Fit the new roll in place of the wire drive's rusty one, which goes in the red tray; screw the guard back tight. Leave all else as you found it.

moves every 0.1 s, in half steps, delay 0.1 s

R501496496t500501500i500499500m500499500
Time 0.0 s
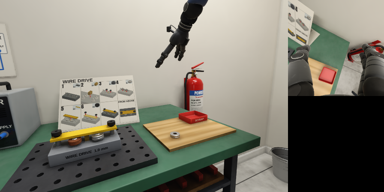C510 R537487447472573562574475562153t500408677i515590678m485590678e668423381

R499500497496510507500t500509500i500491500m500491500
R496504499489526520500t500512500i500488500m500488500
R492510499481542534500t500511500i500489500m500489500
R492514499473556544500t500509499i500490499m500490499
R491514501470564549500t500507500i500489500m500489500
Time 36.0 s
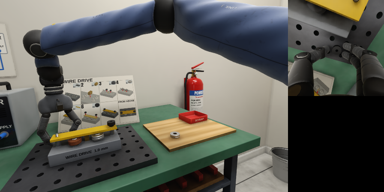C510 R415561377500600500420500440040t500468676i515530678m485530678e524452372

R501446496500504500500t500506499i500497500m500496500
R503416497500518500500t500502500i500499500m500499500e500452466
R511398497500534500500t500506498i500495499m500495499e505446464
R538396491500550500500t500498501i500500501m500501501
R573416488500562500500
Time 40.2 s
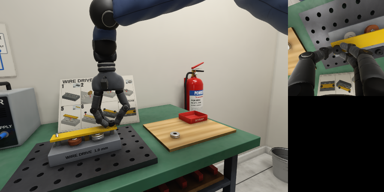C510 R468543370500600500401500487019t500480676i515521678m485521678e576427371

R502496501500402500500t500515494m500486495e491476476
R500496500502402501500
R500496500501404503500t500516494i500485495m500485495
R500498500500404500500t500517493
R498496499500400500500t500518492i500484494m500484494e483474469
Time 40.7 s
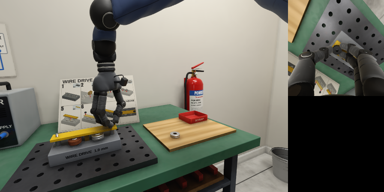C510 R468543371500600500450500413018t500480676i515520678m485520678e575420364

R499496497500398500500
R499496497501398503500t500519492i500483494m500483494
R499498497501398503500
R499496496502398501500t500521491i500482493m500482493e480474464
R497498495500398500500
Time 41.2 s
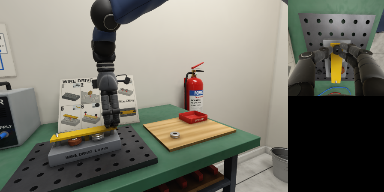C510 R467543371500600500541500409018t500480676i515520678m485520678e572412355

R497498495500398500500t500522490i500481493m500481493
R500496494499400502500e489488482
R500498494499402502500t500523489i500480492m500480492e496498499
R502498494499402502500e498504506
R502496494501402503500t500525488i500479491m500479491e498506508
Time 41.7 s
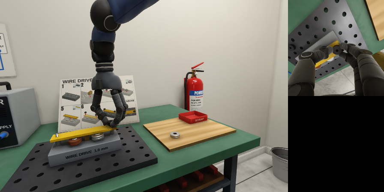C510 R466543370500600500598500480018t500480675i515520678m485520678e569407348

R502496492502402501500e498506508
R502498492500402500500e498506508
R502498492499402502500e498506506
R504496493499404502500e500504506
R504496493500402500500t500526487i500478491m500478491e499506508
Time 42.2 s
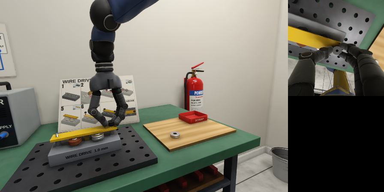C510 R467543370500600500575500566017t500480675i515520678m485520678e569407347

R504498495500402500500t500521490i500482493m500482493e499506508
R506496496499404502500t500508497i500493498m500493498e500506506
R506496496499410502500t500499500i500501500m500501500e499504508
R503496497500466500500t500498500i500502500m500502500e500514519
R501494498500542500500t500497500i500502500m500503500
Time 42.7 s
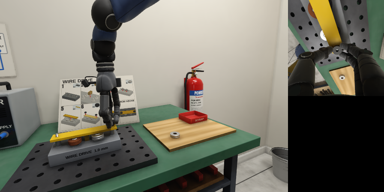C510 R467543369500600500496500600019t500480675i515521678m485521678e570407347

R500494500500588500500t500496500i500503500m500503500
R502494501500602500500t500492501i500507500m500506500
R502496501500604500500t500492501i500506500
R500498500500602500500t500495501i500504500m500504500
R500498500500602500500
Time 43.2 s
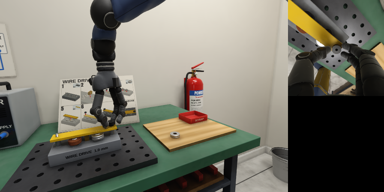C510 R467542370500600500561500579034t500472676i515528678m485528678e573413356

R501496498500602500500
R501496498498602499500
R501496498500600500500
R501498498501600498500
R503498497501598498500
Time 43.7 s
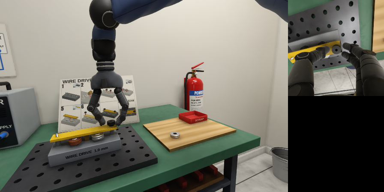C510 R467542370499600500600501496037t500470677i515529678m485529678e575421365

R503498499500598500500
R503496499500596500500
R503496499500596500500
R501496498500596500500
R501496498500596500500
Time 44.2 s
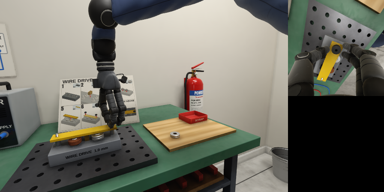C510 R467543370500600500558500418037t500470677i515529678m485529678e576428372

R503496497500598500500
R503498497498598499500
R503498499499596497500
R503498499501596498500
R503498497500596500500
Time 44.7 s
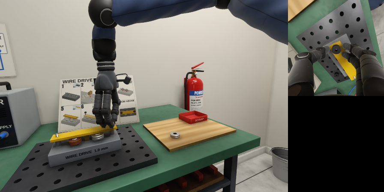C510 R467542370500600500471500404037t500470677i515529678m485529678e576434377

R504498495500596500500
R503500497500596500500
R503500497500596500500t500504500i500495500m500495500
R505498497500594500500t500512500i500488500m500488500
R506498496500590500500t500504499i500497499m500497499
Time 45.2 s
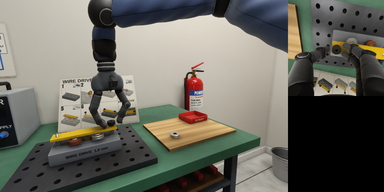C510 R468543370500600500407500464036t500470677i515528678m485528678e576440381

R504498495500562500500t500501500i500498500m500498500e499504502
R503498497500526500500t500505500i500499500m500499500
Rt500514496i500489497m500488497
Rt500526489i500479492m500479492
R501496498500498500500t500530484i500474489m500473489
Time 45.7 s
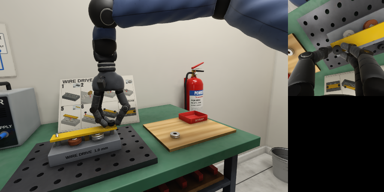C510 R468543370500600500400500509021t500479677i515522678m485523678e577441382

R501496498500472500500t500527486i500476490m500476490e498470480
R501494498500438500500t500522490i500481493m500481493e498454468
R503494499500416500500t500521490
R502494501500406500500t500524489i500480493m500480493
R500494500500404500500t500526487i500478491m500478491
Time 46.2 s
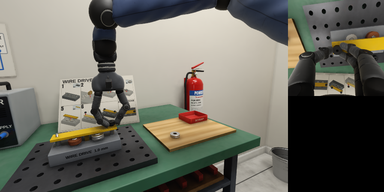C510 R468543370500600500404500471017t500481676i515520677m485520678e577434377

R501494498500408500500
R501494498502412501500e496490492
R499494497501410503500t500525488i500478492
R499494497499406502500
R499494497500402500500
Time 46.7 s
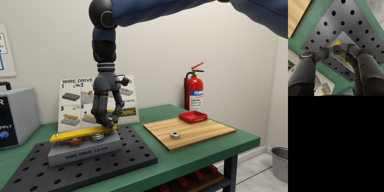C510 R468543371500600500459500409017t500481676i515520678m485520678e576429373

R499494497502402501500i500479492m500479492
R499496496502402501500
R499496496502400501500t500524489m500480493
R499496496500398500500
R499496496500398500500i500480492
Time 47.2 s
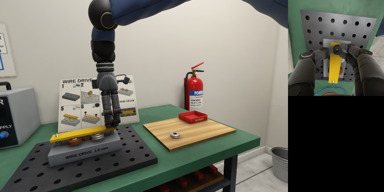C510 R467543371500600500548500412017t500481676i515520678m485520678e574422367

R499496496499398502500t500523489m500481492
R500496494501398503500i500481492
R502496494501398503500m500482493
R502496494500398500500
R502496494500398500500
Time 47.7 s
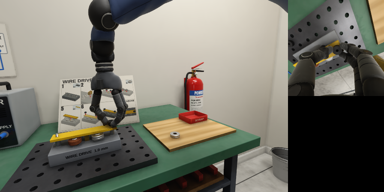C510 R466543370500600500599500489017t500480676i515520678m485520678e572415358

R502496494499398502500
R504496495499400502500
R504496495499402502500t500523489i500480492m500481492
R504496495501402503500e493488481
R504496495499402502500e499500497
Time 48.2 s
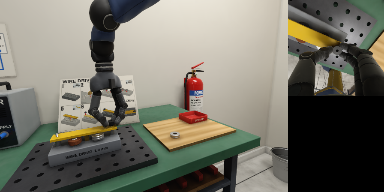C510 R467543369501600500567500574017t500481676i515520678m485520678e569407349

R506496496499404502500t500512496i500490497m500490497e500506506
R506496496500404500500t500501500i500499500m500500501e501506509
R503496497500440500500t500499500i500502500m500501500
R501494498500518500500t500498500i500502500m500502500e503520528
R500492500500580500500t500496499i500503499m500503499
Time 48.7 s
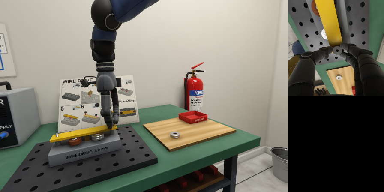C510 R467543369500600500493500600021t500479676i515522678m485522679e570407348

R501494503500602500500t500492499i500507499m500506499
R502496501500602500500t500491500i500508500
R501498498500602500500t500494501i500505501
R501498498500602500500i500501501
R501498498500602500500i500499500
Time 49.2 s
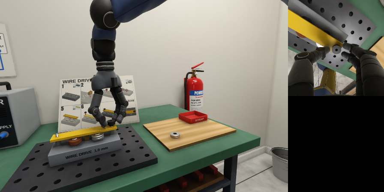C510 R467542370500600500571500570037t500470676i515530678m485529678e573414358

R501498498500600500500
R501496498500600500500
R503496499501600498500
R503496499501598498500
R501498498500598500500
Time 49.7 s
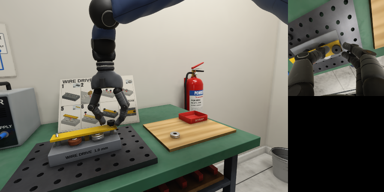C510 R467542370500600500599500483038t500469677i515529678m485529678e575422366

R503498499500598500500
R503496499500596500500
R503496499500596500500
R501496498500596500500
R503496499498598499500
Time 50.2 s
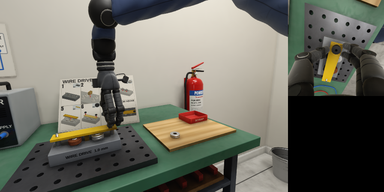C510 R467542370500600500547500412038t500469677i515529678m485529678e576429373

R503496497498596499500
R503498497501596498500
R501498496501596498500
R503498497500598500500
R503498497500598500500
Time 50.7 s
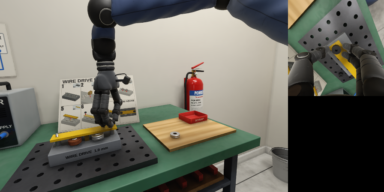C510 R467542370500600500459500409038t500469677i515529678m485529678e576435378

R503500497500596500500
R503500497500596500500t500502500i500499500m500499500
R505498497500594500500t500510500i500490500m500490500
R506498496500590500500t500512500i500488500m500489500e499514508
R504498495500572500500t500507500i500493500m500493500e500490494
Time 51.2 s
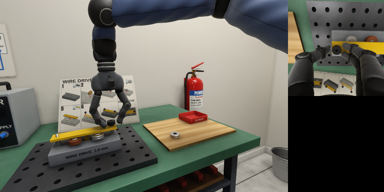C510 R468543370500600500403500476033t500472677i515527678m485527678e577440382

R503496497500536500500t500507497i500495498m500495498
R503496497500510500500t500516493i500488495m500487495
Rt500526487i500480491m500479491
Rt500527487i500478491m500477491
Rt500528485i500477490m500477490
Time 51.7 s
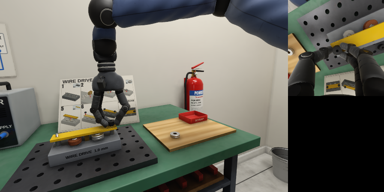C510 R468543370500600500400500509018t500480676i515520677m485521677e577439381

Rt500528485m500477490
R501492496
Ri500476490m500476490
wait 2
R501492498500460500500
R500492500500420500500
R500492500500404500500
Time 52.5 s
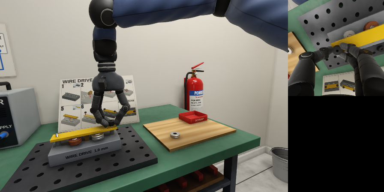C510 R468543370500600500400500498017t500481675i515520677m485520677e577438380

R500492500500402500500
R500492500500402500500
R499492497502402501500
R499492497502404501500e493474477
R499492497500404500500e493474477
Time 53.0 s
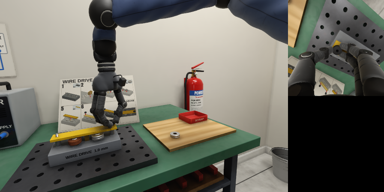C510 R468543371500600500441500420017t500481675i515520677m485520677e576432376

R499492497500402500500
R499492497500402500500
R499492496501404503500
R499492496501404503500
R499492496500402500500
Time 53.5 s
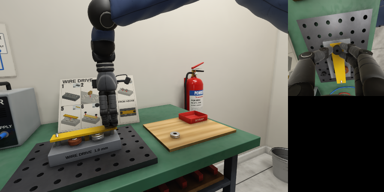C510 R467543371500600500527500404017t500480675i515520677m485520677e575425369

R497492495500400500500
R498492493499398502500
R500492494501398503500
R500492494501398503500
R501492492500398500500
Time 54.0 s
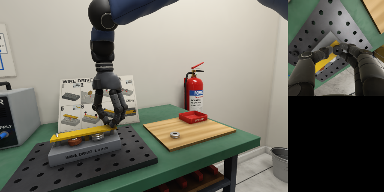C510 R466543370500600500597500474017t500481675i515520677m485520677e573416360

R502492492500398500500
R502494492499400502500e490472465
R502494492499400502500e489474467
R504492493499398502500
R504494493499398502500e493484477
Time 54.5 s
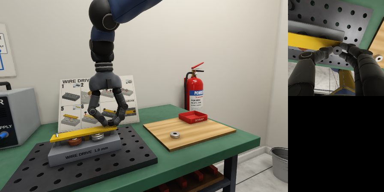C510 R466543370501600500583500556017t500481675i515520677m485520677e570409351

R504494495499400502500e497496491
R506492496499402502500t500517493i500485495m500486495e501502503
R506494496499404502500t500503499i500497499m500497499e501506509
R504494495500428500500t500499500i500501500m500501500e500508513
R501492496500502500500t500498500i500502500m500502500
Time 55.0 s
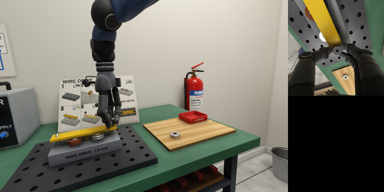C510 R467543369500600500504500600018t500480675i515520678m485521677e570407347

R500490500500570500500t500497500i500503500m500502500
R501492503500600500500t500494500i500505499m500504499
R502496501500604500500t500492501i500506500m500505500
R502498501500602500500
R500498500500602500500
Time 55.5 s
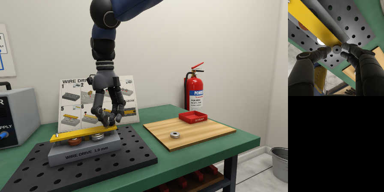C510 R467542370500600500553500585030t500474676i515526677m485526677e573412355

R501498498500602500500
R503498499499602497500
R503498499499602497500
R501498498500600500500
R501496498502598501500
